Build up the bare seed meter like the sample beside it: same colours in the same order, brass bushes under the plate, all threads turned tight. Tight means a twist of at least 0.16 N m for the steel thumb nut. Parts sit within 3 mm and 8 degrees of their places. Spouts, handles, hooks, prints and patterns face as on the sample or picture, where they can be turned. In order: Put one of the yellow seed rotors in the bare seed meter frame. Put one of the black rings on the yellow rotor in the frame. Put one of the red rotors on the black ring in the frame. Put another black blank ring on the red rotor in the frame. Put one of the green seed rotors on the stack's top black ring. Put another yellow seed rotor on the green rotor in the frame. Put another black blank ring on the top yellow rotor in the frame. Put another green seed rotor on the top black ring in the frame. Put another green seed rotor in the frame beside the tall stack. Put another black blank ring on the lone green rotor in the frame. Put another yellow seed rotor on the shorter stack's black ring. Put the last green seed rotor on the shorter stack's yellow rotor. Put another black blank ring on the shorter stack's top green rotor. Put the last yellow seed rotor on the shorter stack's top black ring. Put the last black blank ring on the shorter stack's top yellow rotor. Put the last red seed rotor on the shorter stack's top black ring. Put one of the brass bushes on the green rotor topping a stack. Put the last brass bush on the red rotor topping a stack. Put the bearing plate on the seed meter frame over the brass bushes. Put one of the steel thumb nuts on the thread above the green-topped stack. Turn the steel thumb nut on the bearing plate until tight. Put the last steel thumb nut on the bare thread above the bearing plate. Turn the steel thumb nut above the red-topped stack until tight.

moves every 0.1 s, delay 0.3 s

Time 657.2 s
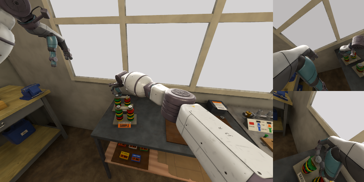C532 R456628442500600500454500589002t510542633i540574636m509555588e542564331 L400532387500600500507500400119t522514652i530370654m506370654e348552293

Rt509502498i493497497
Rt510503498i494496498
Rt509503498i494496498
Rt508504498i495495498
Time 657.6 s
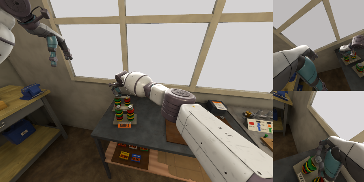C532 R456627442500600500454500589006t513539634i536576636m509555588e542564331 L400532387500600500507500400119t522514652i530370654m506370654e348552293

Rt504499499i496499499
Rt503499499i499502500
Rt501497499i500504500
Rt498498500i502504500
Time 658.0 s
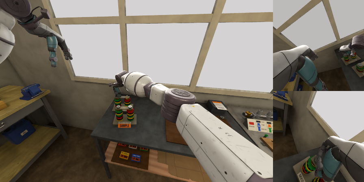C532 R456627442500600500454500589010t522536634i528579636m509555588e542564331 L400532387500600500507500400119t522514652i530370654m506370654e348552293

R500501500t492499500i508501500
Rt487502500i513497500
Rt486504500i514494500
Rt490505500i508493500
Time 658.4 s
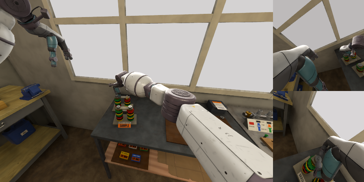C532 R456628442500600500454500589015t524533633i527582636m509555588e542564331 L400532387500600500507500400119t522514652i530370654m506370654e348552293

Rt497507500i501493499
Rt503508499i496492498
Rt505508499i495493498
Rt506504499
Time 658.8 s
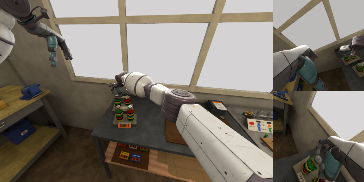C532 R456628442500600500454500589009t509537633i542577636m509555588e542564331 L400532387500600500507500400119t522514652i530370654m506370654e348552293

Rt506503499i496496498
Rt507502498i495496497
Rt508502498i494497497
Rt509502498i493497497
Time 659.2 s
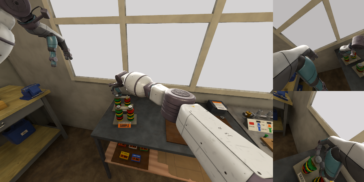C532 R456628442500600500454500589002t509542634i540574636m509555588e542564331 L400532387500600500507500400119t522514652i530370654m506370654e348552293

Rt510502498i493496498
Rt510503498i493495498
Rt508504497i494495497
Rt506505497
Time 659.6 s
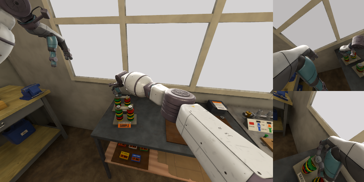C532 R456628442500600500454500589007t514538634i535577636m509555588e542564331 L400532387500600500507500400119t522514652i530370654m506370654e348552293

Rt502499499i498501499
Rt501497500i500504500
Rt499497500i501504500
Rt495498500i506502500
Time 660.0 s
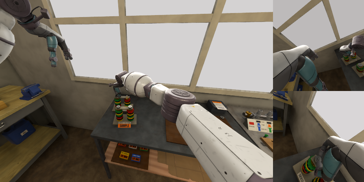C532 R456628442500600500454500589010t523536633i527579636m509555588e542564331 L400532387500600500507500400119t522514652i530370654m506370654e348552293

Rt489500500i511498500
Rt485503500i513495500
Rt488505500i510494500
Rt494506500i504494500
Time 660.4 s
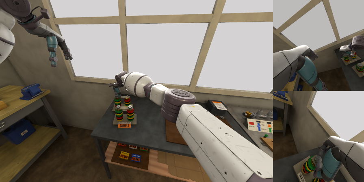C532 R456628442500600500454500589014t523534633i528583636m509555588e542564331 L400532387500600500507500400119t522514652i530370654m506370654e348552293

Rt502507500i499493499
Rt505508499i496492498
Rt506505499i496494498
Ri496495498
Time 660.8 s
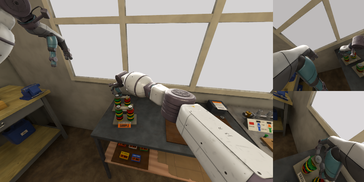C532 R456628442500600500454500589007t508538633i542577636m509555588e542564331 L400532387500600500507500400119t522514652i530370654m506370654e348552293

Rt506502499i495496498
Rt507502498i494496497
Rt508502498i493497497
Rt509502498i493496497
